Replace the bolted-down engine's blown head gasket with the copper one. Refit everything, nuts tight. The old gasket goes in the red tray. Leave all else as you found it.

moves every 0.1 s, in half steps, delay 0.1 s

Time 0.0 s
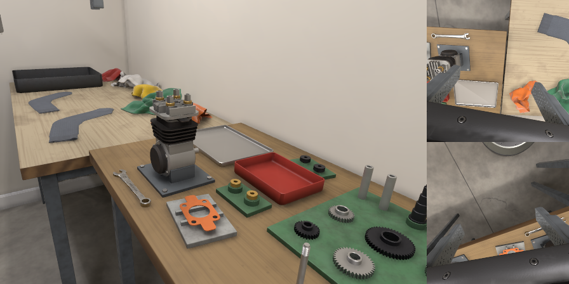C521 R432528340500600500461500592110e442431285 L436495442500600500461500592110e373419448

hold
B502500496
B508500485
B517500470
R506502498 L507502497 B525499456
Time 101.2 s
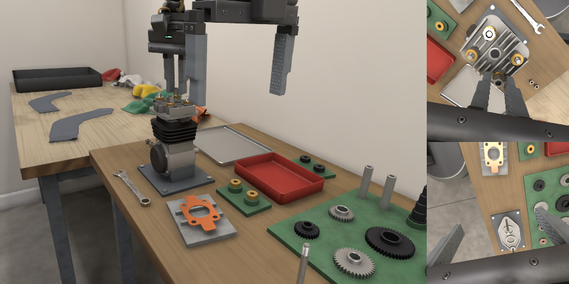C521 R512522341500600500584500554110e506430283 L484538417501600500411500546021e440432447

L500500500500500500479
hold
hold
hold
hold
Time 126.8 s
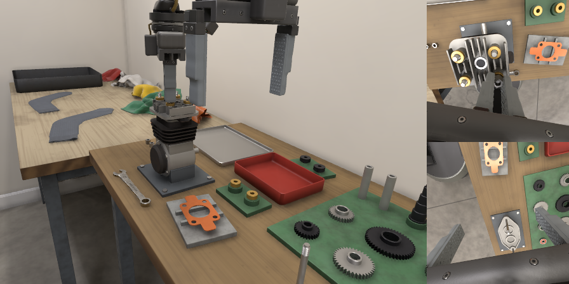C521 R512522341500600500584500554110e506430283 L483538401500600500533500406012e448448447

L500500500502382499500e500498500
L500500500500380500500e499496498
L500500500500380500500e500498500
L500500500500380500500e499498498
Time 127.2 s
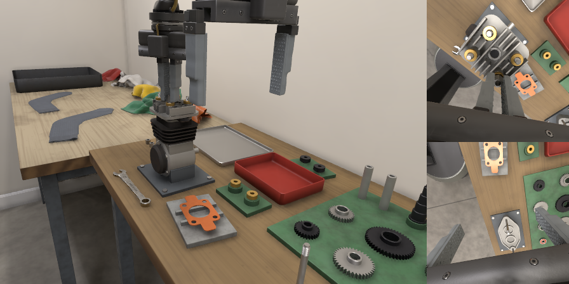C521 R512522341500600500584500554110e506430283 L483538401500600500593500465012e448447447

L500500500500380500500e500500500
L500500500500380500500e499496498
L500500500500380500500
L500500500500380500500e499498498
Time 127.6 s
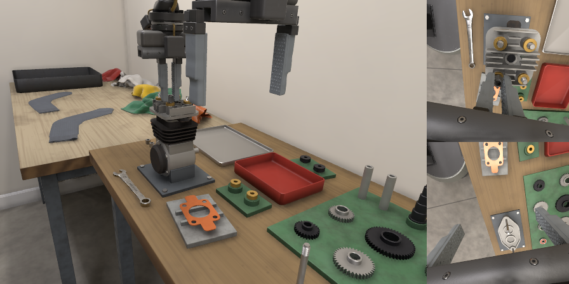C521 R512522341500600500584500554110e506430283 L483538401500600500587500549012e448447447

L500500500500380500500
L500500500500382500500e502510506
L498500501500406500500
L498500501500454500500
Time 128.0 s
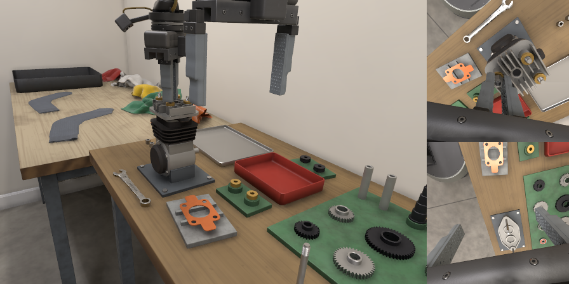C521 R512522341500600500584500554110e506430283 L483538401500600500520500598012e448449447

L498500501500486500500
hold
hold
L500500500500502500510
L500500500500502500509
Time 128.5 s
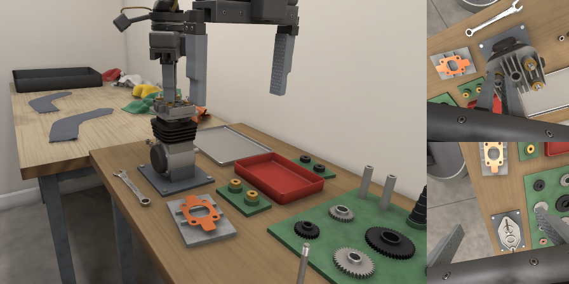C521 R512522341500600500584500554110e506430283 L483538401500600500507500600012e448450448

hold
hold
L500500500500526500500
L498500501500572500500
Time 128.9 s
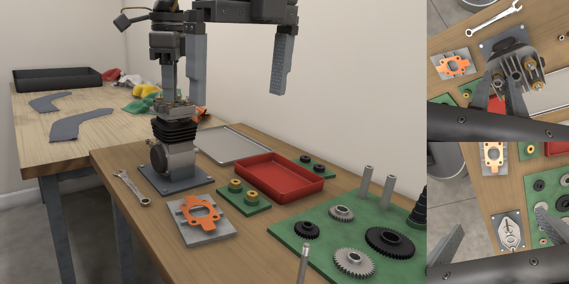C521 R512522341500600500584500554110e506430283 L483538401500600500508500600021e448450448

L498500501500606500500e494476492
L500498500500616500500
L500498500500618500500
L500500500500618500500e495474487
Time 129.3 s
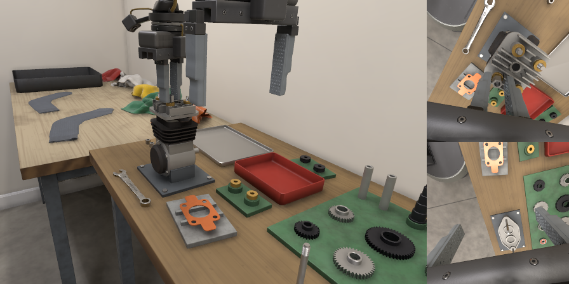C521 R512522341500600500584500554110e506430283 L483538401500600500568500574021e447446446

L500500500500620500500
L500498500500620500500
L500500500500618500500e493474483
L498500501500620500500
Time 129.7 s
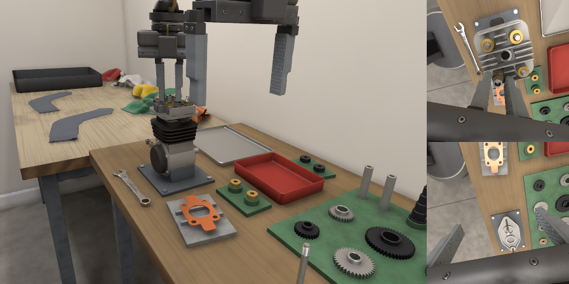C521 R512522341500600500584500554110e506430283 L483538401500600500600500496021e446441443

L498500501500618500500
L500498500500620500500e491474480
L500498500500618500500
L500498500500618500500
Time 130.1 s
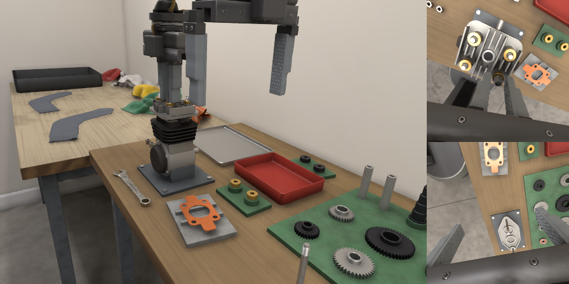C521 R512522341500600500584500554110e506430283 L483538401500600500561500421021e445435439

L500500500500620500500e497490493
L500500500500620500500e499496498
L500500500500620500500e500500500
L500500500500620500500e501502502
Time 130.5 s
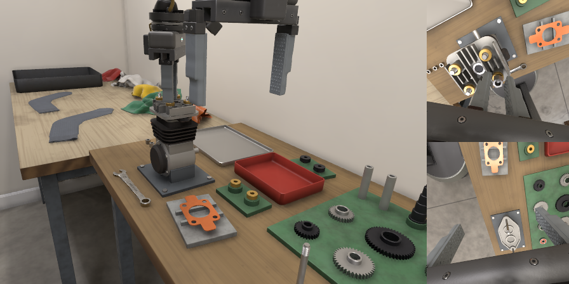C521 R512522341500600500584500554110e506430283 L483538401500600500468500405021e444432437

L498500501500620500500
L500500500500618500500e498498501
L500500500500618500500e500500500
L500500500500620500500e502504504
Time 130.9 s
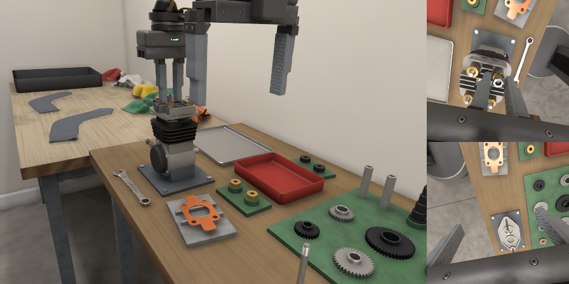C521 R512522341500600500584500554110e506430283 L483538401500600500411501454021e444432436

L500498500500620500500e501500502
L498500501501620502500e500502504
L498500501500592500500
L500500500500546500500
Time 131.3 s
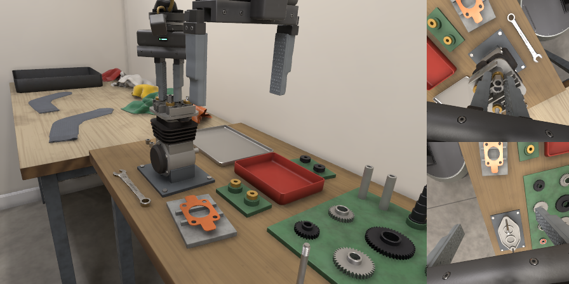C521 R512522341500600500584500554110e506430283 L483538401500600500408500539021e444432437

hold
hold
hold
L500500500500500500479
hold
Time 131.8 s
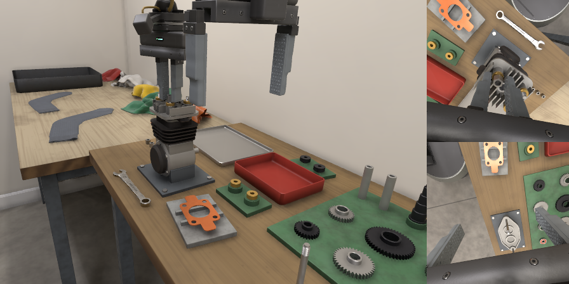C521 R512522341500600500584500554110e506430283 L483538401500600500418500557021e444432436

hold
hold
hold
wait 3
L500500500500474500500
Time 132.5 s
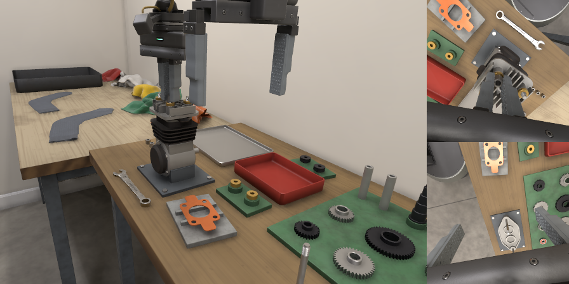C521 R512522341500600500584500554110e506430283 L483538401500600500418500557012e444432436

L500500500500428500500
L500500500500394500500
L500500500500384500500
L500500500500380500500
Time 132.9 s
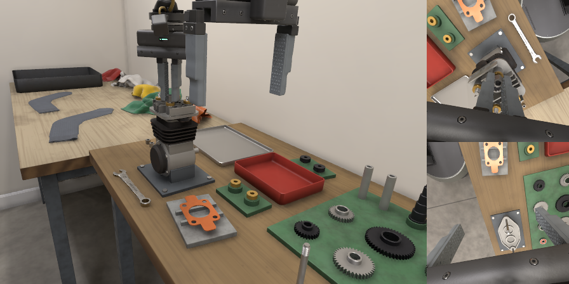C521 R512522341500600500584500554110e506430283 L483538401500600501401500515012e445435439

L500500500499380498500
L500500500499380498500
L500500500500382500500e505520513
L500500500500382500500
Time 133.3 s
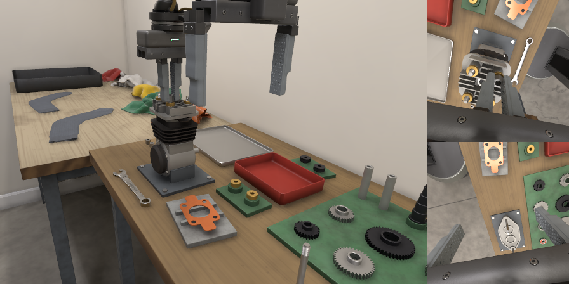C521 R512522341500600500584500554110e506430283 L483538401500600500425500434012e446441443

L500500500500382500500
L500500500500382500500
L500500500500380500500
L500500500500382500500e500508506
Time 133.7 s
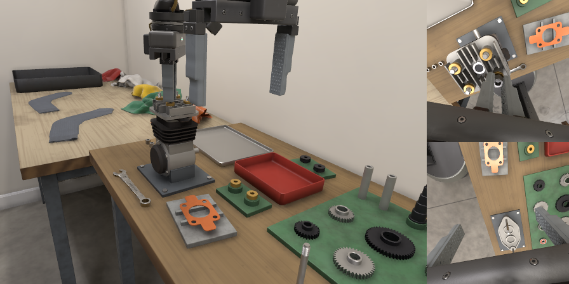C521 R512522341500600500584500554110e506430283 L483538401499600500502500400012e448446446

L500500500500382500500e498496501
L501500502502380499500e499496498
L501500502502382499500e500500500
L501500502500382500500e500502500
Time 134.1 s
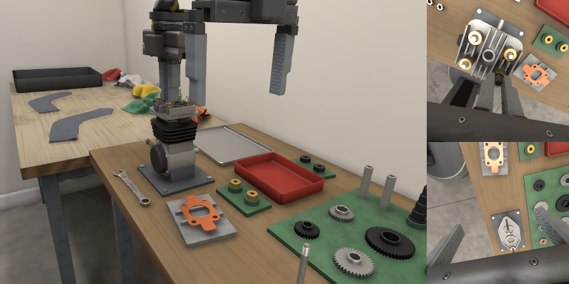C521 R512522341500600500584500554110e506430283 L483538401500600500578500438012e448447447

L501500502500380500500e499496498
L501500502500380500500
L499500503500380500500e499496498
L499500503500382500500
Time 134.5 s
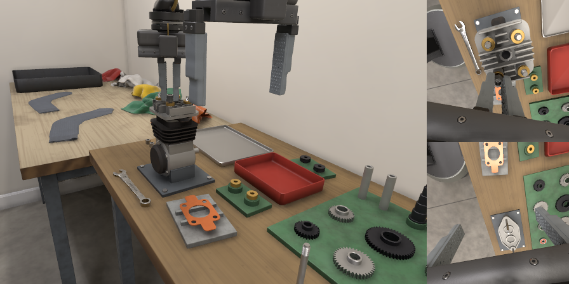C521 R512522341500600500584500554110e506430283 L483538401500600499598500520012e448448447

L498500501500382500500e499496498
L498500501500382500500e501498497
L498500501501382502500
L498500501501408502500
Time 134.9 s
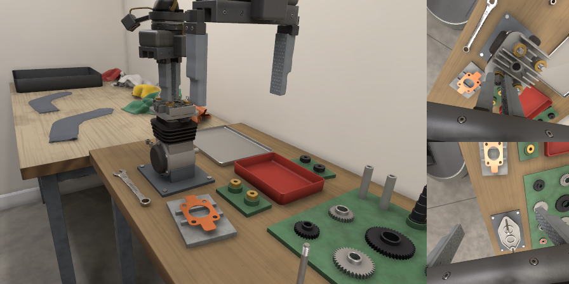C521 R512522341500600500584500554110e506430283 L483538401501600500548500588012e448447447

L498500501500454500500
hold
L498500501500498500500
hold
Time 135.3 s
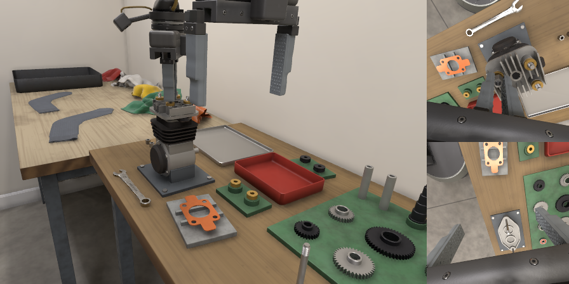C521 R512522341500600500584500554110e506430283 L483538401500600500508500600012e448450448

hold
L498500501500500500510
L498500501500500500509
hold
hold
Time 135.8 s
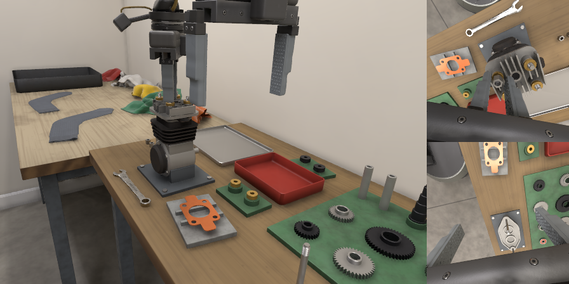C521 R512522341500600500584500554110e506430283 L483538401500600500507500600022e448450448

L500500500500528500500e498488494
L500500500500574500500
L500498500500606500500
L500498500500616500500
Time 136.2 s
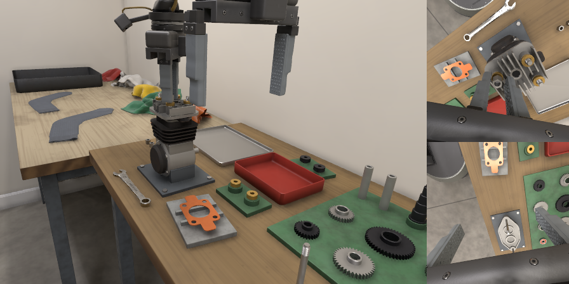C521 R512522341500600500584500554110e506430283 L483538401500600500532500595021e448448447

L500500500500618500500e494472485
L500500500500620500500
L500498500500620500500
L500498500500620500500e493472483
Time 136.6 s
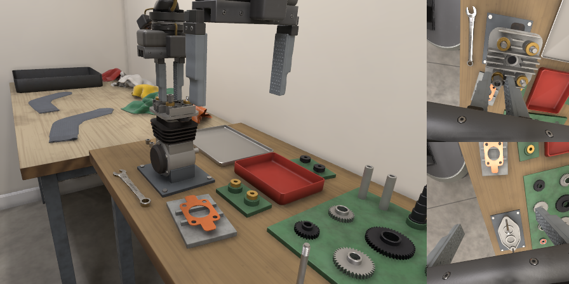C521 R512522341500600500584500554110e506430283 L483538401500600500592500538021e447443445

L500500500500618500500
L498500501500618500500
L500500500500620500500
L500500500500618500500e491472480
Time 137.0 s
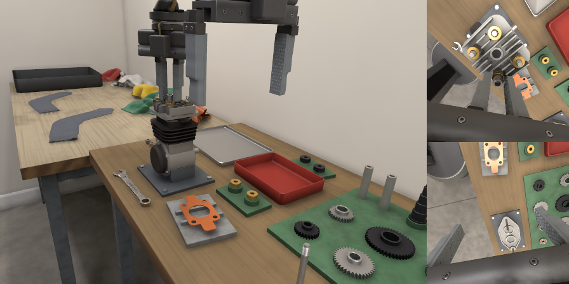C521 R512522341500600500584500554110e506430283 L483538401500600500589500454021e445438441

L500498500500618500500
L500498500500620500500
L498500501500618500500e498492494
L498500501500618500500e500502504
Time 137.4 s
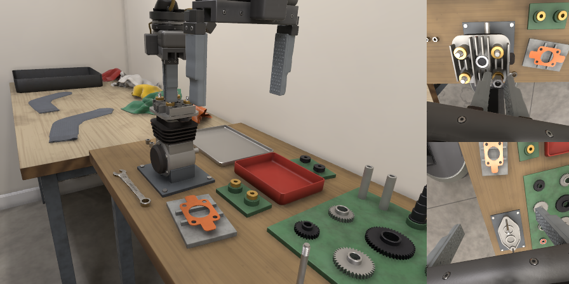C521 R512522341500600500584500554110e506430283 L483538401500600501510501401021e444432436

L500500500498618501500
L500500500498618501500e500500500
L500498500500618500500
L500500500500618500500e502504504
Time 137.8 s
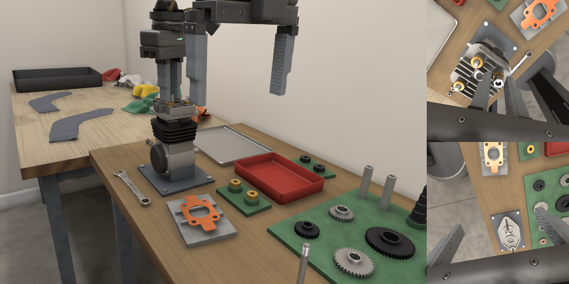C521 R512522341500600500584500554110e506430283 L483538401500600500439500421021e444432436

L500500500500618500500
L500502500500618500500e500504504
L500500500500620500500
L498500501500620500500e500502504
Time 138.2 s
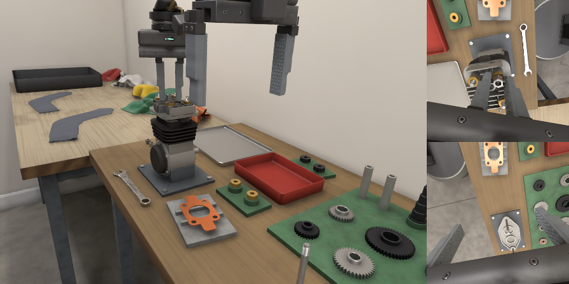C521 R512522341500600500584500554110e506430283 L483538401500600500400500495021e444432436

L498498501500592500500
L498500501500546500500
hold
L500500500
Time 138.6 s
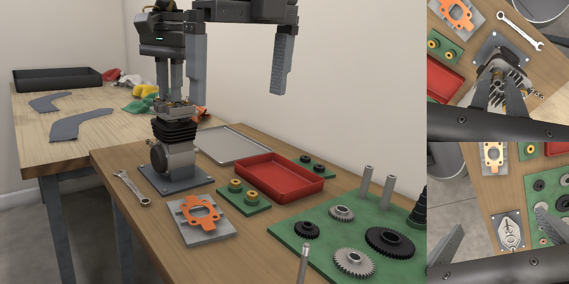C521 R512522341500600500584500554110e506430283 L483538401500600500417500556021e444432436

hold
L500500500500500500479
hold
hold
hold
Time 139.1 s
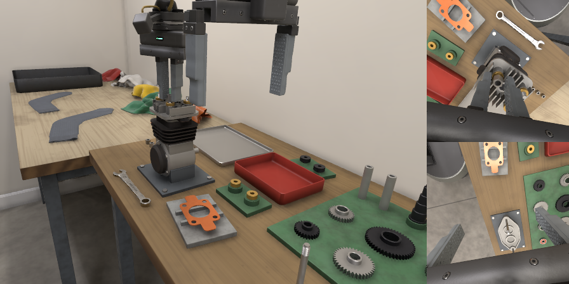C521 R512522341500600500584500554110e506430283 L483538401500600500418500557019e444432436

hold
hold
L500500500500474500500
L500500500500426500500
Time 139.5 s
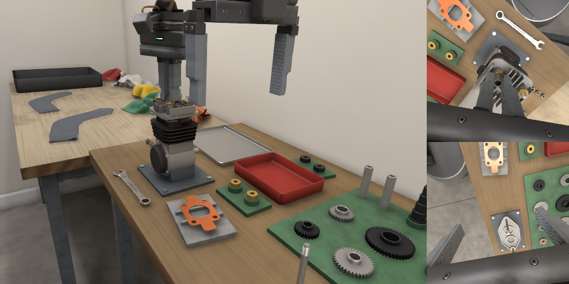C521 R512522341500600500584500554110e506430283 L483538401500600500417500555012e444432436

L500500500500394500500
L500500500500382500500
L500500500500382500500
L500500500500380500500
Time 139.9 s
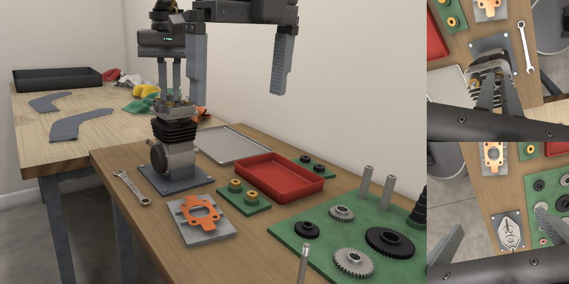C521 R512522341500600500584500554110e506430283 L483538401500600501401500483012e445436440

L500500500499380498500
L500500500499382498500e504520516
L500500500500380500500
L500500500500382500500
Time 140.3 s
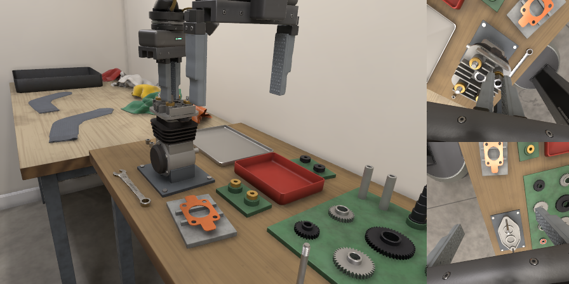C521 R512522341500600500584500554110e506430283 L483538401500600500451500413012e446441443

L500500500500382500500
L500500500500382500500
L500500500500380500500e502510506
L500500500500382500500e500498500
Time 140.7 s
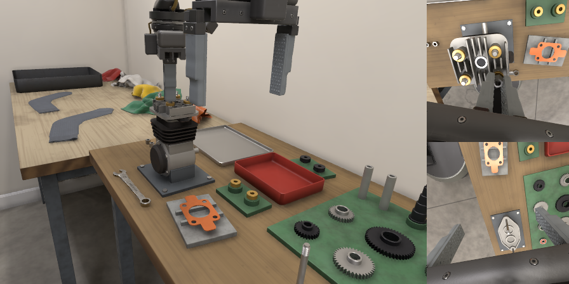C521 R512522341500600500584500554110e506430283 L483538401499600500534500406012e448447446

L500500500502380499500e500500500
L500500500500382500500e500500500
L501500502500382500500
L501500502500382500500e499496498
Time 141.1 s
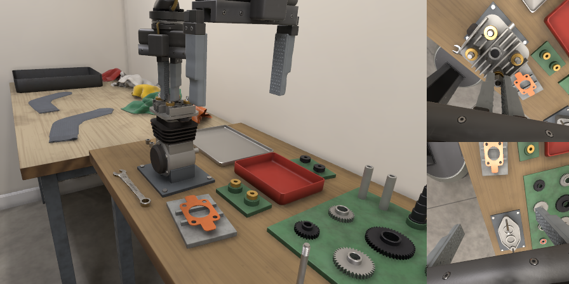C521 R512522341500600500584500554110e506430283 L483537401500600500594500466012e448447447

L501500502500380500500
L500500500502382499500e499496498
L498500501500380500500e499496498
L498500501500382500500e498492496
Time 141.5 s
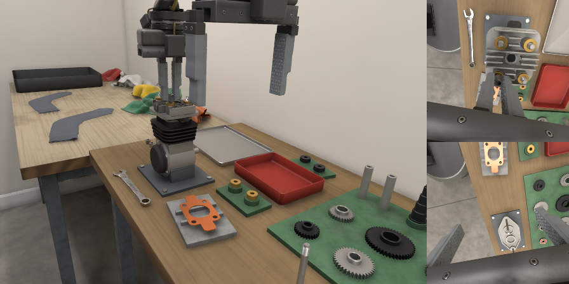C521 R512522341500600500584500554110e506430283 L483537401500600500587500550012e448447447

L498500501500380500500e500500500
L498500501500382500500
L498500501500408500500
L498500501500454500500
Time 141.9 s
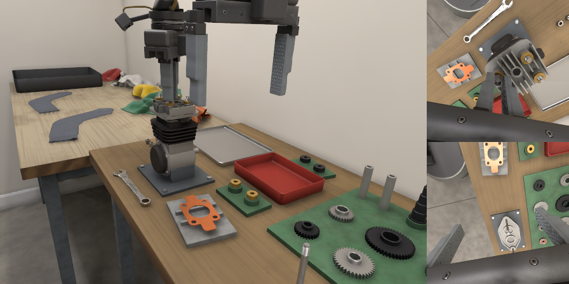C521 R512522341500600500584500554110e506430283 L483537401500600500520500598012e448448447

L498500501500486500500
hold
hold
L498500501500500500510
L498500501500500500509
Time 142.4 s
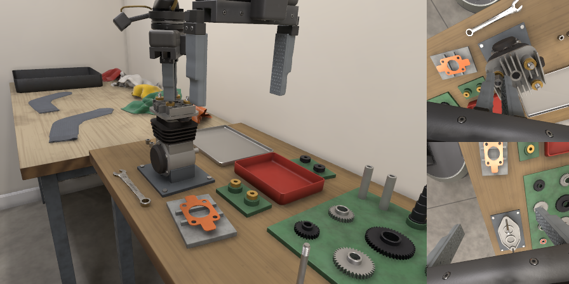C521 R512522341500600500584500554110e506430283 L483537401500600500508500600012e448449448

hold
hold
L500500500500526500500e498488494
L500500500500570500500
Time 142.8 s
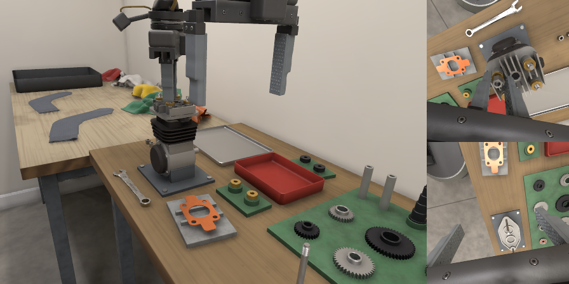C521 R512522341500600500584500554110e506430283 L483537401500600500508500600021e448449448

L500498500500602500500
L500498500500612500500
L500500500500614500500e495474487
L500500500500614500500
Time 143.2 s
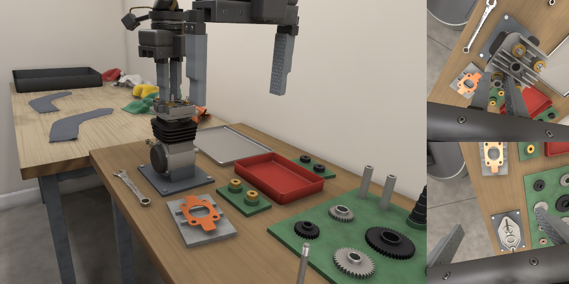C521 R512522341500600500584500554110e506430283 L483537401500600500566500575021e447446446

L500498500500616500500
L500498500500616500500e493474483
L500500500500614500500
L498500501500614500500
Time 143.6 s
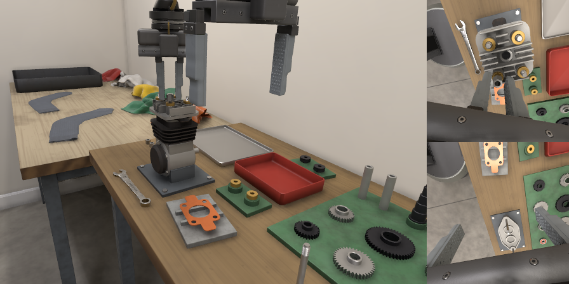C521 R512522341500600500584500554110e506430283 L483537401500600500600500501021e446440443

L498500501500616500500e494474481
L500500500500614500500
L500498500500612500500
L500500500500612500500
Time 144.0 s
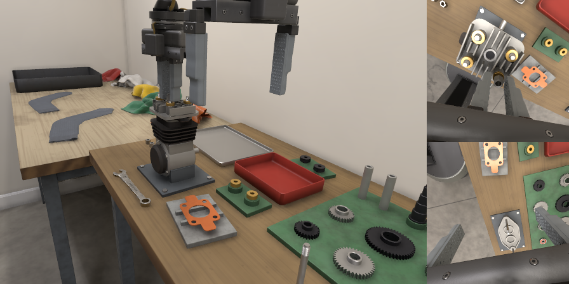C521 R512522341500600500584500554110e506430283 L483537401500600500567500426021e445435439

L500500500500614500500e495488489
L500500500500616500500
L500498500500614500500e498498501
L500498500498614501500
